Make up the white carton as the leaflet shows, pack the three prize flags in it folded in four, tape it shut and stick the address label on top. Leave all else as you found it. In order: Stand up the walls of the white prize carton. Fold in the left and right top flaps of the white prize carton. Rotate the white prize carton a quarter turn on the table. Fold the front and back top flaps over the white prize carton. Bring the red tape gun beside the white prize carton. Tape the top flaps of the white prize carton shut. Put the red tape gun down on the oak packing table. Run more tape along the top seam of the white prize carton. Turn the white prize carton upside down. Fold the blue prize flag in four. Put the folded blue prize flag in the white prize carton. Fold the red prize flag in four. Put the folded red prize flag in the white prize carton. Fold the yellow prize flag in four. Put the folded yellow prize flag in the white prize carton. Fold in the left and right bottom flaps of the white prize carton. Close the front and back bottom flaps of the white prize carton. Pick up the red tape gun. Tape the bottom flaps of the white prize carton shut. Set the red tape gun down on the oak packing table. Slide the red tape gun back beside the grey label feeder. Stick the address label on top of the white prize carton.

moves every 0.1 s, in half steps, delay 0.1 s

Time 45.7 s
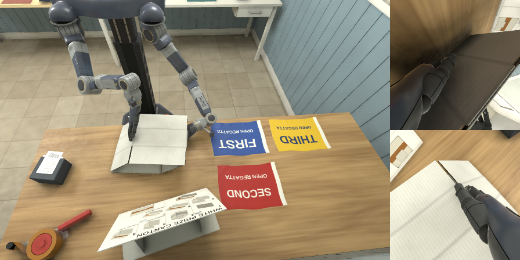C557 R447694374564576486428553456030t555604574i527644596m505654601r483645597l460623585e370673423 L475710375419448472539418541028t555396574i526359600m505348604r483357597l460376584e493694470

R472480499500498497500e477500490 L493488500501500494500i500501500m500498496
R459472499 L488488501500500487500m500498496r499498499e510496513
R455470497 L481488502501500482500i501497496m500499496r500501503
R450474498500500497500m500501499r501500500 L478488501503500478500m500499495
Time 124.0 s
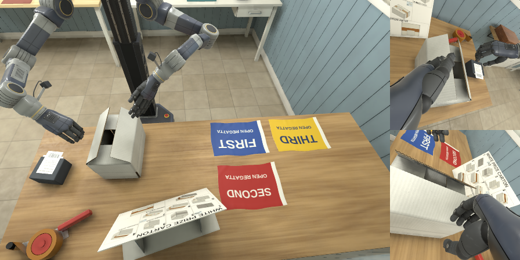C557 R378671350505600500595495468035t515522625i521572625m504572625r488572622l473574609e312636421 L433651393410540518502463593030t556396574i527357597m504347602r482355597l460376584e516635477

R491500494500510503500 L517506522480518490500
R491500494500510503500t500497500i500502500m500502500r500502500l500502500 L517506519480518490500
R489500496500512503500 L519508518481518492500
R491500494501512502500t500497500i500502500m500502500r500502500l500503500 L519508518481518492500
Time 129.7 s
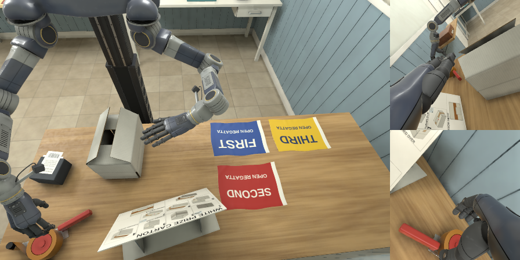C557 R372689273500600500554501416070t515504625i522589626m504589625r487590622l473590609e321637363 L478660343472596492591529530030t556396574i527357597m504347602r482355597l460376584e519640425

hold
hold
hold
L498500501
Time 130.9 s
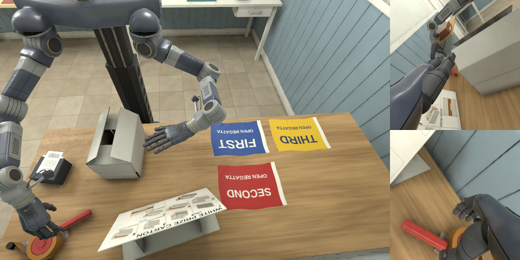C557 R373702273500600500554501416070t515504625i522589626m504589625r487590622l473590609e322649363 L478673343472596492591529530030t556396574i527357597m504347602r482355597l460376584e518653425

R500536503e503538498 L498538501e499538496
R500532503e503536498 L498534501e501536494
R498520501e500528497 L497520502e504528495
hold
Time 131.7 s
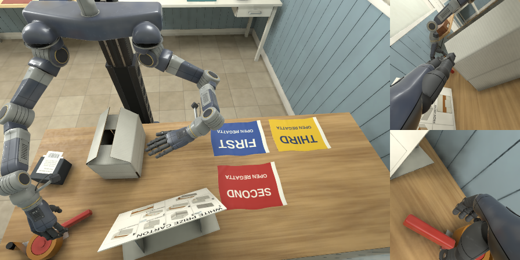C557 R372711273500600500554500416070t515504625i522589626m504589625r487590622l473590609e321660363 L478682343472596492591529530030t556396574i527357597m504347602r482355597l460376584e519663425

R500516503t500503500i499497500m500496500r500496500l500498500
R500532503i499495500m500495500r500495500l500496500
R498538504t500503500m500495500r500495500l499497500
R498534504t500503500i500496500m500495500r500495500l499501499
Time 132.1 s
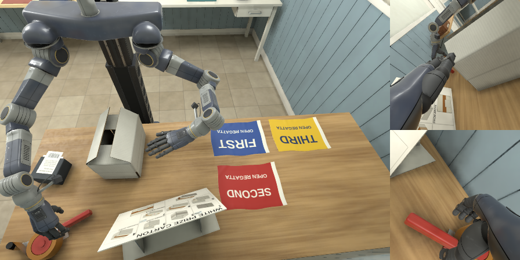C557 R373715273500600501554501416065t515506625i521586626m504586625r487587621l474585610e322661363 L478682343472596492591529530030t556396574i527357597m504347602r482355597l460376584e519663425

R500534503t500503500i500496500m500496500r500496500l499503498
R500536503t500503500i500495500m500496500r500496500l499503498
R501536504t500503500l499508498
R499536506499500498500t500504500i500497500m500497500r500497500
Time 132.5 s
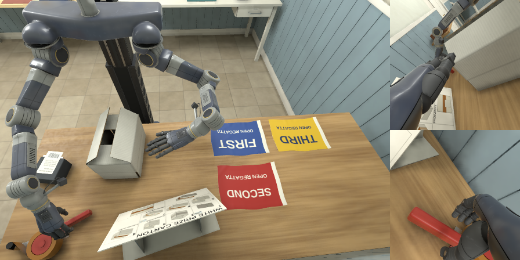C557 R373723273500600500554501416056t515510625i521581626m504581625r487581622l474582611e324665364 L478682343472596492591529530030t556396574i527357597m504347602r482355597l460376584e519663425

R498534504t500504500
R498532504t500504500
R500518503i500497500m500499500
Rt501509499i500495500m500497500
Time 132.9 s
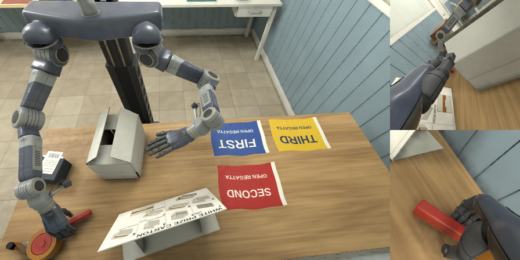C557 R373731274500600500554500416049t515514625i521578626m504578625r487579622l472590609e327668365 L478682343472596492591529530030t556396574i527357597m504347602r482355597l460376584e519663425

Rt500501500i501500500m501500500l500492500
Rm500501500
Rt499502500i500495500m500496500r500496500l500498500
Rt500504500i500494500r500495500l500496500
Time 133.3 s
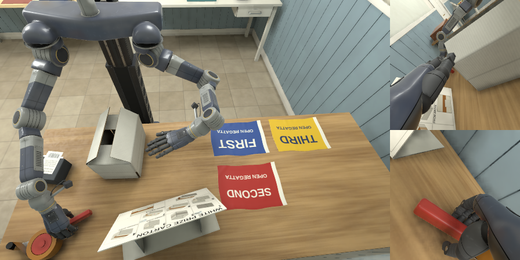C557 R373732274500600500554500416045t515517625i521577626m504577625r487578622l473583609e327668365 L478682343472596492591529530030t556396574i527357597m504347602r482355597l460376584e519663425

Ri500494500m500495500r500495500l500495500
Rt500504500i500494500m500495500r500495500l500496500
Rt500504500i500494500m500495500r500495500l500496500
Rt500504500i500494500m500495500r500495500l500496500
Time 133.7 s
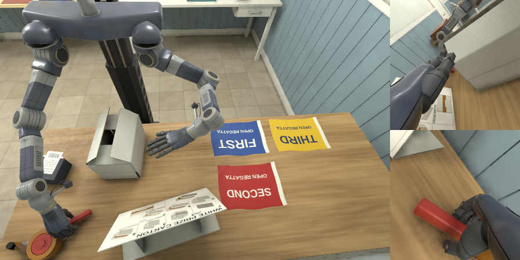C557 R373732274500600500554500416034t515521625i521569626m504571625r487572622l473579609e327668365 L478682343472596492591529530030t556396574i527357597m504347602r482355597l460376584e519663425

Rt500504500i500494500m500495500r500495500l500496500
Rt500505500i500494500m500495500r500495500l500496500
Rt500505500i500499500m500495500r500495500l500496500
Rt500505500m500495500r500495500l500496500
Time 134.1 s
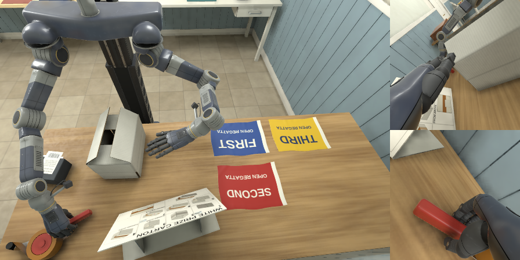C557 R373732273500600500554500416022t515526625i521562626m504564625r487566622l473574609e327668365 L478682343472596492591529530030t556396574i527357597m504347602r482355597l460376584e519663425

Rt500500499m500495500r500495500l500496500
Rt500509498i500493498m500498499r500493500l500490500
Rt502524492i499485495m500494497r500497499l500487500
Rt504537484i499480492m501492495r501495498
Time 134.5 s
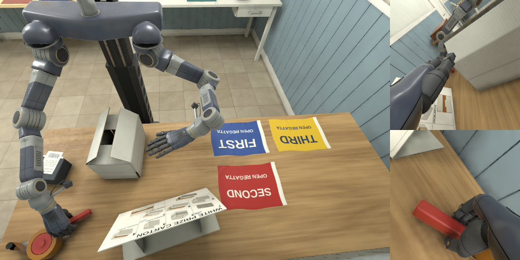C557 R373732273500600500554500416019t515527625i521561626m504561626r487561622l473568609e327668365 L478682343472596492591529530030t556396574i527357597m504347602r482355597l460376584e519663425

Rt505540481i499480491m501491495r501493497l500496500
Ri498479491m501490495r501494498l500498499
Rt504538482m500490496l499497499
Ri499478491
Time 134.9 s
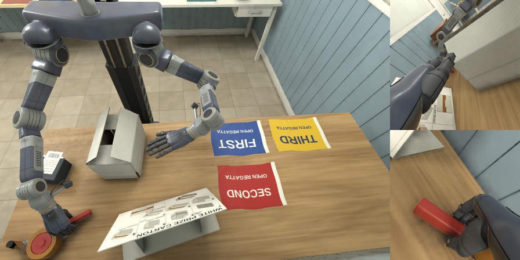C557 R373732273500600500555500416016t516530624i521560625m505561625r487560622l473560610e327668365 L478682343472596492591529530030t556396574i527357597m504347602r482355597l460376584e519663425

Ri503477491l500498500
hold
R500500503t502537482l501498500
Ri504475490r500497499
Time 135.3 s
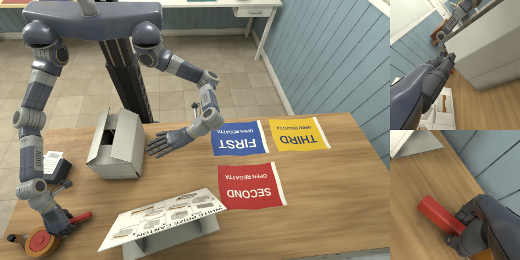C557 R373732274500600500554500416015t516531624i516561625m504560625r488558621l472557609e327668365 L478682343472596492591529530030t556396574i527357597m504347602r482355597l460376584e519663425

hold
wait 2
R498494501t502536483i504474489
R498488501
R500482503
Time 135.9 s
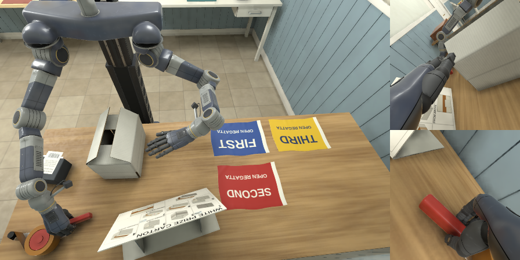C557 R373732273500600500554500416015t516531624i517562626m504560625r488558621l473556609e327668365 L478682343472596492591529530030t556396574i527357597m504347602r482355597l460376584e519663425

R500480503t499537483i498476490
R500480503
R500480503
R500482503
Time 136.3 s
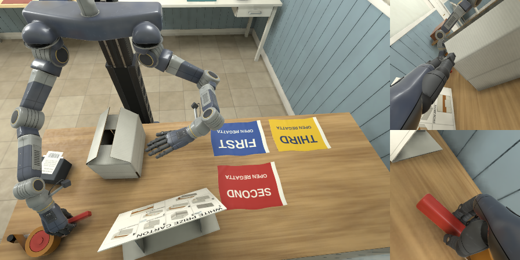C557 R373728274500600500554500416016t518530624i523561626m504560625r487559622l473557610e326667365 L478682343472596492591529530030t556396574i527357597m504347602r482355597l460376584e519663425

R498482501t498536483i497477490m500491496l501498499e496488495
R498486501
Rt498536483i499476489l502497499 L500500503
R498496504498500501500i503474489r500496498l503497499
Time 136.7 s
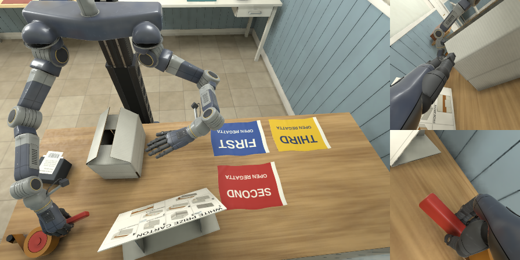C557 R373726273500600500554500416015t516531624i516562626m503560625r487559622l472557609e325665365 L478682343472596492591529530030t556396574i527357597m504347602r482355597l460376584e519663425

R500496503
Rt497536483i497477490l500497499
hold
hold
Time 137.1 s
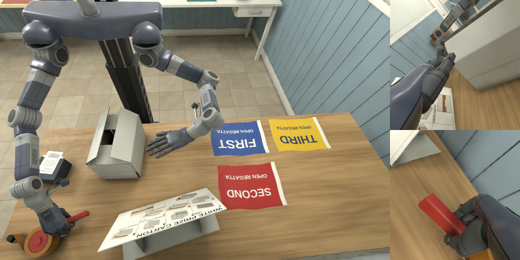C557 R373726274500600500554500416016t517530624i521562626m504560625r487559621l474557609e325665365 L478682343472596492591529530030t556396574i527357597m504347602r482355597l460376584e519663425

R498492507500504497500i500475489r501497499
R498486511501506494500
R498482511500508493500
R500480510501508492500i497477490
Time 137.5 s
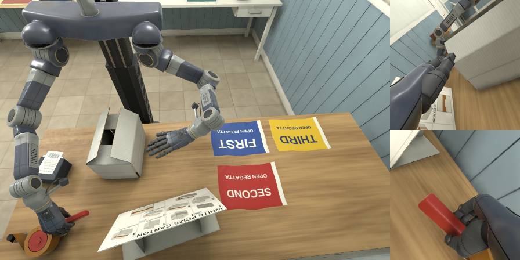C557 R373724274502600501552500415016t516530624i523561626m503560625r487559621l473558609e323666365 L478682343472596492591529530030t556396574i527357597m504347602r482355597l460376584e519663425

R497480510503508490500
R497478510503508490500i494480492m501492496
R496476511503506490500i490483493
R494476509504506489500
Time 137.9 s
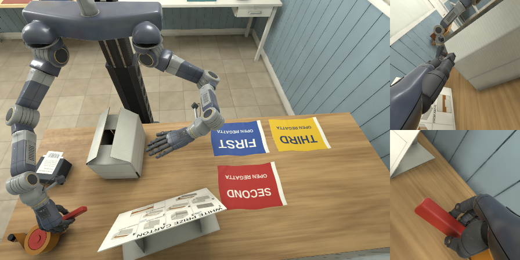C557 R373720276509600503547498412016t514528624i528558625m504559625r487559621l474559609e320666367 L478682343472596492591529530030t556396574i527357597m504347602r482355597l460376584e519663425

R492476509503508488500t503538483i496480491l503495498
R492474509503508488500i499478490
R490474510503508488500
R490472510502508489500t504538483l503497499
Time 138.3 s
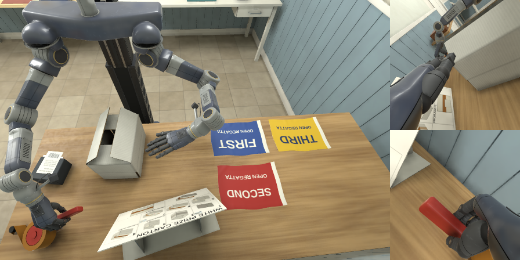C557 R372716278518598505542497409016t512529624i523560626m504560625r487559621l472558609e317667369 L478682343472596492591529530030t556396574i527357597m504347602r482355597l460376584e519663425

R487472510502508489500
R487474510503508488500t504538483i494480491m500493497l502497499e483498508
R487474510503508485500
R484474509502508486500
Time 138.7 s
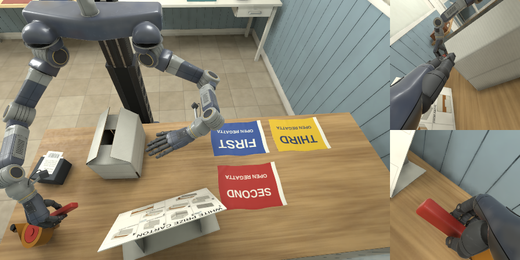C557 R370710280527596506536496407016t513528624i527559625m504560625r488560622l474560609e313668371 L478682343472596492591529530030t556396574i527357597m504347602r482355597l460376584e519663425

R483474511502506486500t505539483i493480491l501497499
R481474512503506485500
R481474512503508485500
R480474510502508486500t507538483i497478490
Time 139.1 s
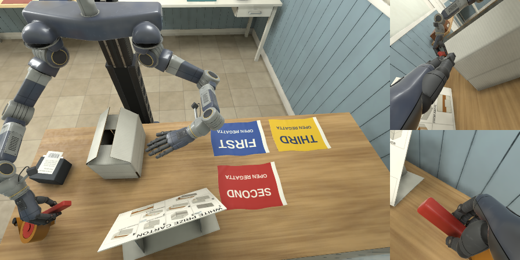C557 R367705281538592507531494405016t513529624i523560626m504560625r487560622l474560609e310669375 L478682343472596492591529530030t556396574i527357597m504347602r482355597l460376584e519663425

R478474501501508484500
R480474493501508484500
R477476490501508484500
R477476490502508486500i504474489m501491496l498501500
